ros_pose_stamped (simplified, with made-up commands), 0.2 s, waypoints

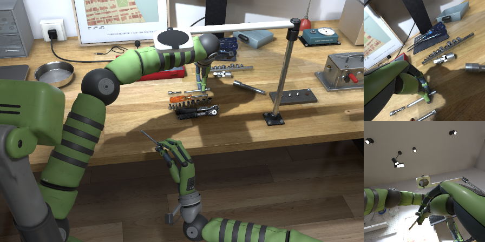R 420 142 868, 22 95 24, 34 -31 89, 6, tips 15 31 146, 23 54 144, 6 50 144. L 799 251 815, -5 -5 -100, -66 -74 7, 3, tips 15 -32 146, 23 -50 143, 6 -50 143. Camera -140 -351 1628, 60 45 -66, 60 -80 0
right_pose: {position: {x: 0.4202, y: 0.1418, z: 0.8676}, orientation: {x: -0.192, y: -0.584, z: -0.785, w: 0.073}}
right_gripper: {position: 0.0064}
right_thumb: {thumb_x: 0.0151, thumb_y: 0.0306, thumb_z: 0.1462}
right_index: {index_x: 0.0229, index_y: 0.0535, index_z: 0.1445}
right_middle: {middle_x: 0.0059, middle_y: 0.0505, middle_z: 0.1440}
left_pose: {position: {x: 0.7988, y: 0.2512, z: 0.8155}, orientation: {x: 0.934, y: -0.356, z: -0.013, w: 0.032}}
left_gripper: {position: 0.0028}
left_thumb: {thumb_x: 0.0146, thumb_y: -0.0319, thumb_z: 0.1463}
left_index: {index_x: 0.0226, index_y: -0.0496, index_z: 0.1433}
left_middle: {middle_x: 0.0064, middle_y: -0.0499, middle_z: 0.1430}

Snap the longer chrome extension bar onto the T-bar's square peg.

right_pose: {position: {x: 0.4204, y: 0.1421, z: 0.8676}, orientation: {x: -0.191, y: -0.584, z: -0.785, w: 0.073}}
right_gripper: {position: 0.0000}
right_thumb: {thumb_x: 0.0174, thumb_y: 0.0396, thumb_z: 0.1462}
right_index: {index_x: 0.0208, index_y: 0.0426, index_z: 0.1396}
right_middle: {middle_x: 0.0059, middle_y: 0.0510, middle_z: 0.1445}
left_pose: {position: {x: 0.8117, y: 0.2743, z: 0.8143}, orientation: {x: 0.923, y: -0.383, z: -0.014, w: 0.032}}
left_gripper: {position: 0.0000}
left_thumb: {thumb_x: 0.0157, thumb_y: -0.0408, thumb_z: 0.1456}
left_index: {index_x: 0.0216, index_y: -0.0450, index_z: 0.1414}
left_middle: {middle_x: 0.0063, middle_y: -0.0472, middle_z: 0.1418}
